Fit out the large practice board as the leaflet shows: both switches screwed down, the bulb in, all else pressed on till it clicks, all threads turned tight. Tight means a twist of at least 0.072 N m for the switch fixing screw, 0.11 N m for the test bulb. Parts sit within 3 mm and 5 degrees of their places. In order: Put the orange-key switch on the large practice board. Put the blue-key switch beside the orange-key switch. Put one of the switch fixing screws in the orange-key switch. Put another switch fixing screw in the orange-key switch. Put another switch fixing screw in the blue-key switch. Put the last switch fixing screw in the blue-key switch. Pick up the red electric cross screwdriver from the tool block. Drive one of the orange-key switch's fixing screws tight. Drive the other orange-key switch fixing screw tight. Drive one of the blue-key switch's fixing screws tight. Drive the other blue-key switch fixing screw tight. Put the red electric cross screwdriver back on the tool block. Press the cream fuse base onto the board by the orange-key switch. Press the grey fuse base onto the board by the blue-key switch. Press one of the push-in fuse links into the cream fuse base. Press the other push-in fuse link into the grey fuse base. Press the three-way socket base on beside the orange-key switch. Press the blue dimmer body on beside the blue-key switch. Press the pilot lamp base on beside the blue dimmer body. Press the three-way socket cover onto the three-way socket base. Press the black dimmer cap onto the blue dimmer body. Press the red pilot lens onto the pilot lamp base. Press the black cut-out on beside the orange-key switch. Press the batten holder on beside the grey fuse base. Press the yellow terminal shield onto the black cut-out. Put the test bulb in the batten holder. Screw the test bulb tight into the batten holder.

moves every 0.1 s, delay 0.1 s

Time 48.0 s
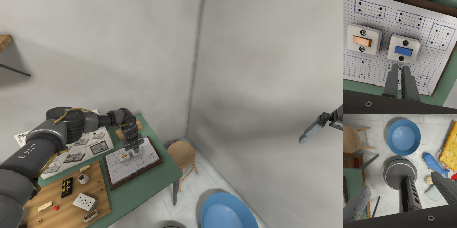C543 R603575295500600500575500434110e647505252 L447686363500600500586500552008e414581326 E501543

hold
L500502501
L499504502
L499505502
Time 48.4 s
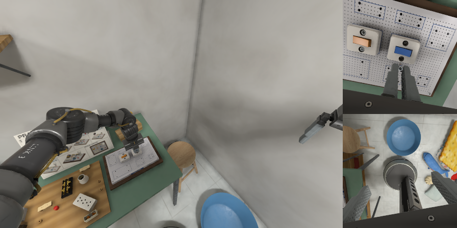C543 R603575295500600500575500434110e647505252 L447686363500600500586500552008e414582325 E501543

L499505503
L499505502
L499505501
L500506501
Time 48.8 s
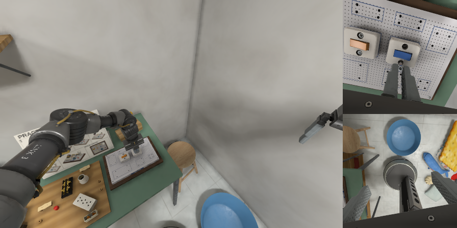C543 R603575295500600500575500434110e647505252 L446689364500600500586500552008e415583325 E501543

L500506501
L500506500
L500506499
L500506500
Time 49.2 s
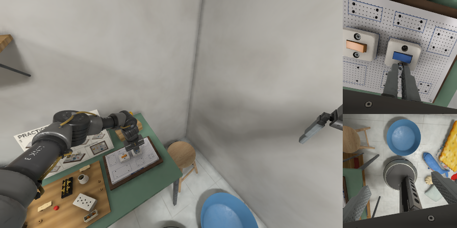C543 R603575295500600500575500434110e647505252 L446691364500600500586500552008e417585325 E501543

L500505500
hold
hold
L499500500
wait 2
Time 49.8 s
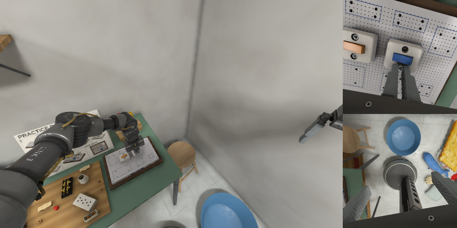C543 R603575295500600500575500434110e647505252 L446693364500600500586500552008e418586325 E501543

hold
L500500500500501500506
hold
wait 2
L499493499
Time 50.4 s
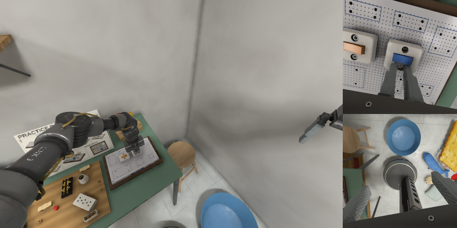C543 R603575295500600500575500434110e647505252 L446693364500600500586500551014e418586325 E501543

L498482498500499500500
L488475490500497500500
L472477476500493499500
L457483465500490499500
